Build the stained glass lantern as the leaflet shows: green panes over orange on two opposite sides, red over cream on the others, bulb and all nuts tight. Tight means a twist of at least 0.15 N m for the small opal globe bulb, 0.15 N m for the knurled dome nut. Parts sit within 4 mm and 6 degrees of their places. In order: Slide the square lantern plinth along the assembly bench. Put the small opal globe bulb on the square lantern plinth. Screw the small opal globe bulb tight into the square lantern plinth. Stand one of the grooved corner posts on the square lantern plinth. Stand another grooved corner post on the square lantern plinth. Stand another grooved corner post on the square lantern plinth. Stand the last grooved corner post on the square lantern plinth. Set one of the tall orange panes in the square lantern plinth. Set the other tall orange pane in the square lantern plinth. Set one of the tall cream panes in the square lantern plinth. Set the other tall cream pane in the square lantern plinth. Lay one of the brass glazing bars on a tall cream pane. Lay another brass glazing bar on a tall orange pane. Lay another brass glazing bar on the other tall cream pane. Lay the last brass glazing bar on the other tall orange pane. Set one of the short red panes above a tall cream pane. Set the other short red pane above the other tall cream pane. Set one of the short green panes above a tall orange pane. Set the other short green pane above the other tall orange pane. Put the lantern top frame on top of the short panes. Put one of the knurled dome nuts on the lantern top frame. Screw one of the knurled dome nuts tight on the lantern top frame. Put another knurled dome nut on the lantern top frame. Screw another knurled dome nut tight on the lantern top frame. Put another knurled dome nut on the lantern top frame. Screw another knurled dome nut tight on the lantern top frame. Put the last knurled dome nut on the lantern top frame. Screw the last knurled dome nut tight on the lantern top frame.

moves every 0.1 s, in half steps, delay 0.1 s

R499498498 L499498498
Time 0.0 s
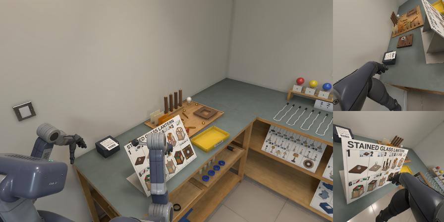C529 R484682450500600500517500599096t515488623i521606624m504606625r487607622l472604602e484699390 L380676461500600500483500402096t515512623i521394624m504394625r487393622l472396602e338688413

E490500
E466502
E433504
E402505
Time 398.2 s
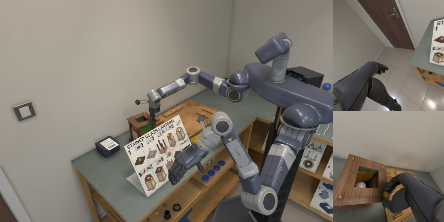C529 R468687560500600500482500598022t515527625i523564625m506564625r489543556l478541551e537622575 L511650396500600500597500526096t515512623i521394624m504394625r487393622l472396602e573661377

R502498499500408500500
R504498499500400500500t500499500r500498504l500499503e574492558
R503498498498400501500m500501500r500499504
R502498499498408501500r501498507l501498506e570510544
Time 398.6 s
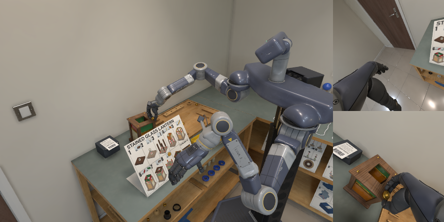C529 R468688560501600501424501564028t515525625i523568625m506568625r490542558l478541552e549619586 L511650396500600500597500526096t515512623i521394624m504394625r487393622l472396602e573661377

R502498499498416501500l501499503
R502498499498422501500t500501500r500500504e543518524
R502498499499426503500r500500502l500500502
R502496499499428503500r500500502
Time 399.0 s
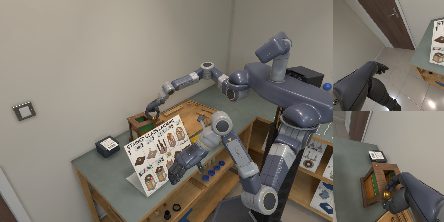C529 R468688560501600501400501507028t515525625i523568625m506568625r490541564l479539556e562622594 L511650396500600500597500526096t515512623i521394624m504394625r487393622l472396602e573661377

R502498499498430501500r500500502
R500498500498430501500l500500502
R502500499500432500500r500500501
R502498499500436500500t500505500i500496500m500496500e474536487
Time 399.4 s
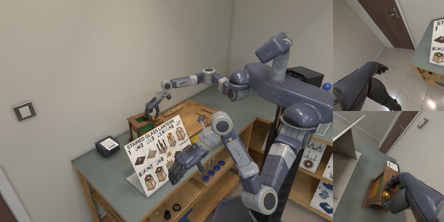C529 R468687560500600500411500455028t515525625i523568625m506568625r490541566l478539559e565632596 L511650396500600500597500526096t515512623i521394624m504394625r487393622l472396602e573661377

R502498499501454502500i500495500m500495500
R503498498501474502500t500505500i500495500m500495500
Rt500502499i500499499m500500499
R504498499500506500500t500506498i500498499m500499499r500500498l501500499
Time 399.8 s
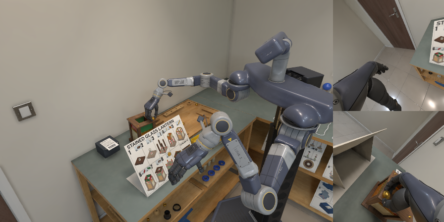C529 R468687559500600500427500431020t515529625i524564626m506564625r490540566l478539559e561638594 L511650396500600500597500526096t515512623i521394624m504394625r487393622l472396602e573661377

R502498499500522500500t501511496i499496498m500497498r500500497l501500497
R502498499500536500500m500496498e516478509
R502498499500552500500t501510498i499495499m500495499r500500497l501500497
R503496501502566499500m500495499r500500497l501500498
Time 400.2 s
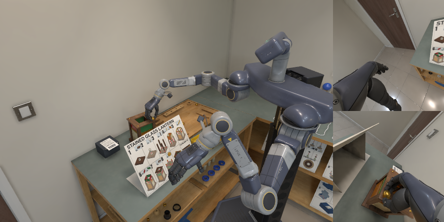C529 R468688559500600500418500443018t515531624i523564625m506564624r490540564l479539557e563636595 L511650396500600500597500526096t515512623i521394624m504394625r487393622l472396602e573661377

R502496499500572500500l500500498
R503498498501572502500r500500497l500500498e488454494
R503498498500570500500l500500498e482474491
R502498499498568501500
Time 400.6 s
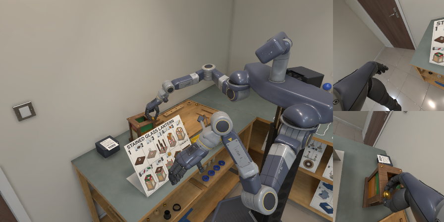C529 R468688559500600501400500498018t514531624i523564625m506564625r491540560l479539554e565625596 L511650396500600500597500526096t515512623i521394624m504394625r487393622l472396602e573661377

R500498500500568500500t502509497r500501497l500501498
R502498499500570500500
R502498499500576500500e443484467
R502498499500582500500r499501499l500501499
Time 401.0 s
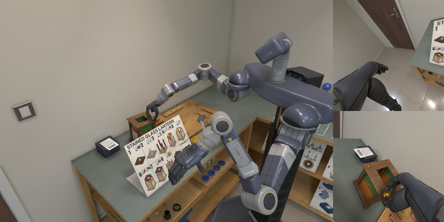C529 R468688560500600500412500548018t515531624i523564625m506564625r491541557l479540552e558623592 L511650396500600500597500526096t515512623i521394624m504394625r487393622l472396602e573661377

R502498499502590499500
R502498499502596499500e421508438
R503498498500588500500t503510498r500502499l500501500e430498437
R504498499500572500500
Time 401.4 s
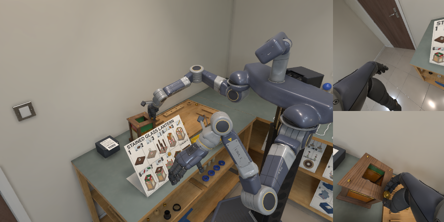C529 R468688560500600500462500593018t515530624i523564625m506564625r490542556l478541551e543622582 L511650396500600500597500526096t515512623i521394624m504394625r487393622l472396602e573662377

R504498499499552498500
R504498499499532498500
R504498499500516500500e486498483
hold
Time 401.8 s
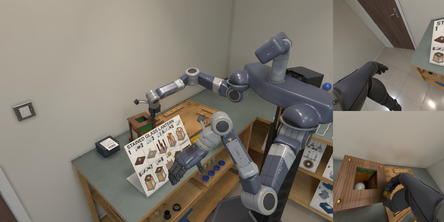C529 R468688560500600500496500600018t516530624i523564625m506564625r490543556l478542551e535623574 L511650396500600500597500526096t515512623i521394624m504394625r487393622l472396602e573661377

R502498499
hold
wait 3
R501496502
hold
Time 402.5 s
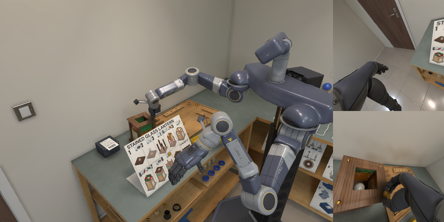C529 R468688559500600500497500600018t516530624i523564625m506564625r490543556l478542551e535622573 L511650396500600500597500526096t515512623i521394624m504394625r487393622l472396602e573662377

R503498501
hold
hold
R503498501500496500500t501507498i500497499m500497499
R503498501500486500500t500502500i500499500m500499500
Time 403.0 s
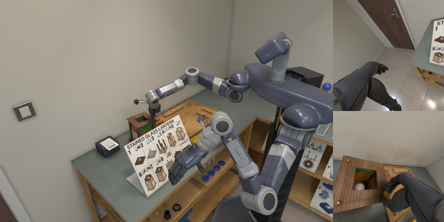C529 R468688560500600500496500600018t516530624i523564625m506564625r490543556l478542551e535622573 L511650396500600500597500526096t515512623i521394624m504394625r487393622l472396602e573662377

R503496501500470500500t500499500i500501500m500501500
R502498499500450500500t500498500i500502500m500503500
R503498501500426500500t500497500i500504500m500504500e549486546
R503498501500408500500i500503500
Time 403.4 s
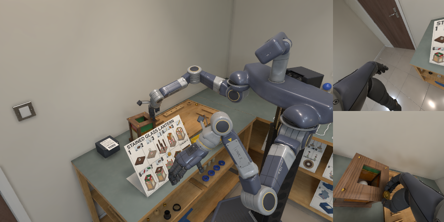C529 R468688560501600500467500594022t516528625i524565625m506566625r490543556l478542551e539622577 L511650396500600500597500526096t515512623i521394624m504394625r487393622l472396602e573662377

R503498501498402501500i500501500e573492556
R503498498498404501500
R503498498498410501500t500499500r500499502l500499501e563504539
R502500496498418501500r500496504l501498505
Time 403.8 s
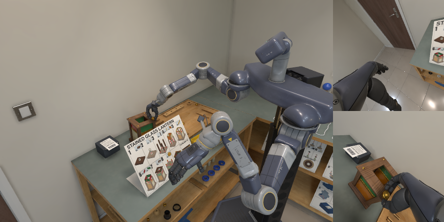C529 R468687560501600500413501549026t516526625i524567625m506568625r490543556l478542551e554620590 L511650396500600500597500526096t515512623i521394624m504394625r487393622l472396602e573661377

R502498499499424503500t499499500i500501500r500499505l500499503
R502498499498426501500r500499503l501498505
R500498500498428501500r500501504l500499504
R502498499498430501500
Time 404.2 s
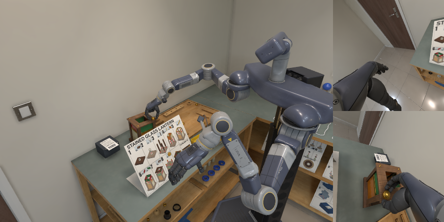C529 R468687560501600500400501493028t515525625i524568625m506568625r490541561l478540556e564624595 L511650396500600500597500526096t515512623i521394624m504394625r487393622l472396602e573661377

R503498501500430500500r500500503
R503498501501432502500r500500502l501500501e485544493
R503498498501440502500t500506500i500495500m500495500r500499503l501500501
R503498498500458500500r500499502
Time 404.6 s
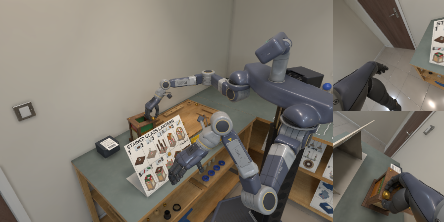C529 R468687560500600500417500445027t515525625i524568625m506568625r490541565l479539559e564635596 L511650396500600500597500526096t515512623i521394624m504394625r487393622l472396602e573662377

R503500498500476500500i500495500m500495500
R502498499500494500500t500502499i500500499m500500499
R502498499500510500500t500507498i499498499m500498499r500500498l500500499
R502498499500524500500t501511497i499497499m500496498r500500497l500500497
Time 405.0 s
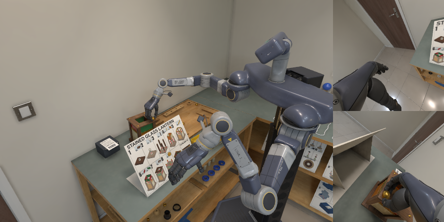C529 R468687560500600500426500433020t515529625i524564625m506564625r490540566l479539559e561638594 L511650396500600500597500526096t515512623i521394624m504394625r487393622l472396602e573661377

R503498501501538502500t501511497i499495499e513472508
R503498501501556502500t501511497m500494498r500500497l501500497
R503498498500568500500i499494499r500500497
R503498498500572500500r500500497l501501498
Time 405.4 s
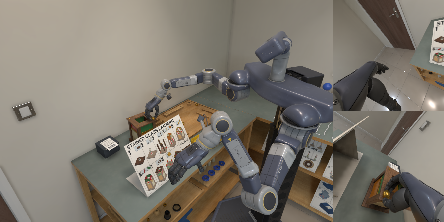C529 R468688560500600500407500463018t515531624i523564625m507564625r490540562l479539556e565632596 L511650396500600500597500526096t515512623i521394624m504394625r487393622l472396602e573661377

R502498499500572500500r500500497l500500498e485468493
R501498497500570500500
R502498499500568500500t502511497r500501497l500500498
R502498499500568500500
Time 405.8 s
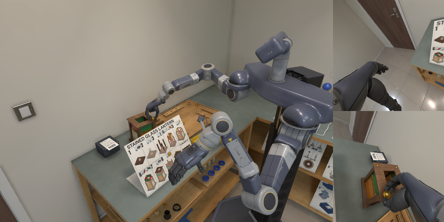C529 R468688560500600500401500515018t514531624i523564625m507564625r491540559l479539554e563624595 L511650396500600500597500526096t515512623i521394624m504394625r487393622l472396602e573661377

R503498501500568500500e453486474
R502498499500574500500r499501499l500501499
R502498499500582500500e434494458
R502498499500590500500
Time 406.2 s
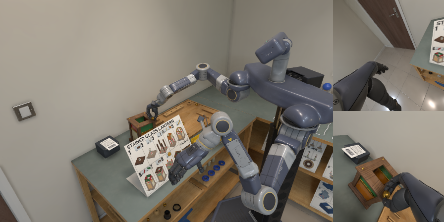C529 R468688560500600500423500564018t515531624i523564625m507564625r490541557l479540552e554622590 L511650396500600500597500526096t515512623i521394624m504394625r487393622l472396602e573662377

R503498501500594500500t502511497m499495498r500501499l500501499e425508440
R502498499502582499500e435502441
R502498499501566497500
R504498499499546498500e465506463
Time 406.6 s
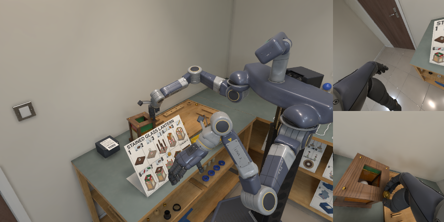C529 R468687560500600501477499597018t515531624i523564625m506564625r490542556l478542551e540622578 L511650396500600500597500526096t515512623i521394624m504394625r487393622l472396602e573661377

R504498499500528500500
R503498501500512500500
hold
hold
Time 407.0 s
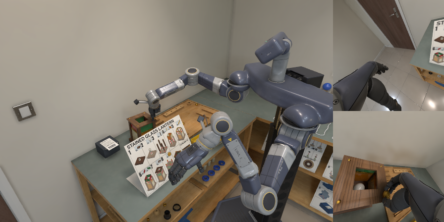C529 R468687560500600500495500600018t515531624i523564625m506563625r490542556l478542551e535623573 L511650396500600500597500526096t515512623i521394624m504394625r487393622l472396602e573661377

R503498498500494500500t501506498i500497499m500498499
R503498498500486500500t500501500i500499500m500499500
R503498501500470500500t500499500i500501500m500501500
R503498501498450501500t500497500i500503500m500503500e527486528
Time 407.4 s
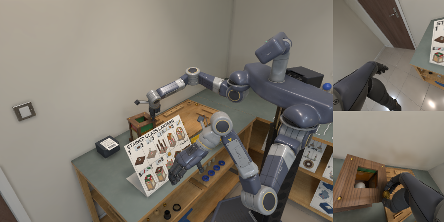C529 R468688560500600500487500599020t515529624i524564626m506564625r490542556l478542551e536623574 L511650396500600500597500526096t515512623i521394624m504394625r487393622l472396602e573661377

R503498501498426501500t500497500i500504500m500504500
R503498501500408500500e565488555
R502498499500402500500t500498500m500501500r500500501l500500501
R502498499498404501500r500500503l500498504e569502547
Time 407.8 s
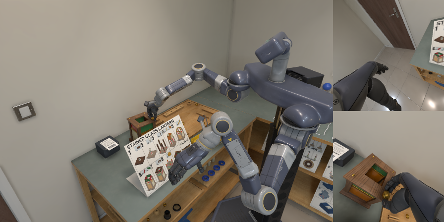C529 R468688560501600500434500575026t515527624i524568626m506567625r490542556l478542551e546620584 L511650396500600500597500526096t515512623i521394624m504394625r487393622l472396602e573662377

R502498499498412501500m500501500r500499503l500499503
R503498498498420501500r500498507l501498505
R502498499498424501500r500499505l500500503e539520521
R501498502499426503500l500500503
